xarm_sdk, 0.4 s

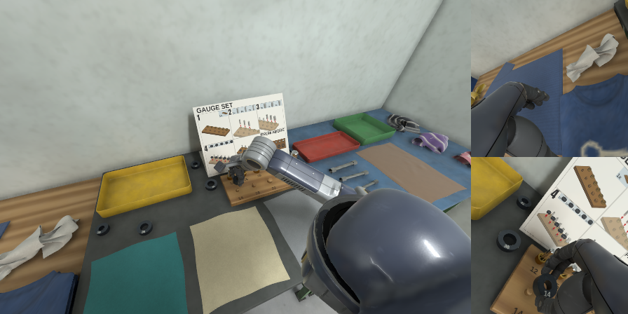R 470 -307 94, -1 0 -100, 97 -23 -1, 28, tips 15 25 124, 24 67 125, 5 67 125, -10 43 56, -22 42 51. L 371 441 223, 0 0 -100, -98 -21 0, 96, tips 15 12 123, 21 -106 124, 4 -106 125, -13 -107 122, -28 -104 102. Base. Head -34 41. Camera 102 -47 601, 62 -42 -66, -56 -83 0
right.set_servo_cartesian([469.7, -307.0, 93.7, -179.4, -0.1, 77.0])
right.set_gripper_position(244)
right.move_thumb(15.2, 24.5, 124.2)
right.move_index(23.8, 66.6, 125.3)
right.move_middle(5.5, 67.5, 124.9)
right.move_ring(-10.1, 42.7, 56.0)
right.move_little(-22.0, 42.1, 51.0)
left.set_servo_cartesian([371.4, 441.3, 222.7, 179.9, -0.1, -78.1])
left.set_gripper_position(850)
left.move_thumb(15.1, 12.0, 123.1)
left.move_index(21.1, -105.7, 124.2)
left.move_middle(4.0, -106.2, 125.3)
left.move_ring(-12.5, -106.9, 121.5)
left.move_little(-28.1, -104.4, 102.2)
base.move(0.0, 0.0, 0.0)
head.move(-34.2, 41.4)

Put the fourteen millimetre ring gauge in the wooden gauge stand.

right.set_servo_cartesian([470.0, -307.4, 80.6, -179.8, 0.1, 76.5])
right.set_gripper_position(113)
right.move_thumb(16.2, 46.5, 118.2)
right.move_index(22.3, 55.2, 122.5)
right.move_middle(5.5, 58.6, 121.8)
right.move_ring(-10.6, 42.2, 56.5)
right.move_little(-21.5, 41.6, 51.3)
left.set_servo_cartesian([371.5, 441.5, 222.6, 179.9, -0.1, -78.1])
base.move(0.1, 0.0, 0.0)
